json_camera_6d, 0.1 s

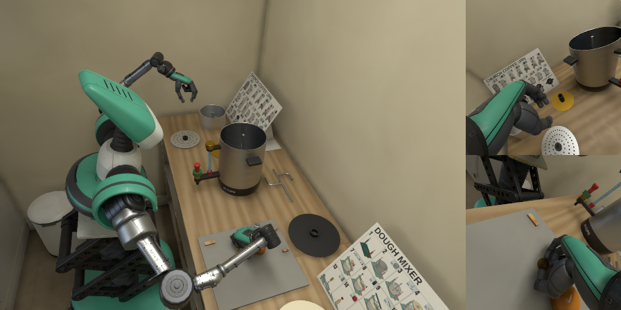R 29 365 1179, -6 77 63, -64 -52 57, 12, tips 17 27 106, 18 65 107, 6 43 72, -10 40 64, -21 39 58. L -216 -264 1472, 9 88 46, -98 15 -9, 25, tips 15 -27 124, 23 -66 126, 6 -67 125, -10 -40 66, -21 -39 60. Base. Camera 1034, 6 -77 -64
{"right": {"position": [0.029, 0.365, 1.179], "rotation": [-0.770, 0.366, -0.523, -0.635, -0.519, 0.572], "gripper": 0.012, "thumb": [0.017, 0.027, 0.106], "index": [0.018, 0.065, 0.107], "middle": [0.006, 0.043, 0.072], "ring": [-0.010, 0.040, 0.064], "little": [-0.021, 0.039, 0.058]}, "left": {"position": [-0.216, -0.264, 1.472], "rotation": [0.149, 0.442, -0.884, -0.984, 0.152, -0.090], "gripper": 0.025, "thumb": [0.015, -0.027, 0.124], "index": [0.023, -0.066, 0.126], "middle": [0.006, -0.067, 0.125], "ring": [-0.010, -0.040, 0.066], "little": [-0.021, -0.039, 0.060]}, "base": [0.000, 0.000, 0.000]}

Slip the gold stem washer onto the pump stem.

{"right": {"position": [0.029, 0.367, 1.179], "rotation": [-0.770, 0.365, -0.524, -0.635, -0.520, 0.572], "gripper": 0.008, "thumb": [0.017, 0.029, 0.105], "index": [0.018, 0.062, 0.106], "middle": [0.006, 0.043, 0.069], "ring": [-0.010, 0.040, 0.061], "little": [-0.021, 0.039, 0.055]}, "left": {"position": [-0.216, -0.265, 1.472], "rotation": [0.149, 0.443, -0.884, -0.984, 0.152, -0.090], "gripper": 0.025, "thumb": [0.015, -0.027, 0.124], "index": [0.023, -0.067, 0.125], "middle": [0.006, -0.067, 0.125], "ring": [-0.010, -0.040, 0.066], "little": [-0.021, -0.039, 0.059]}, "base": [0.000, 0.000, 0.000]}
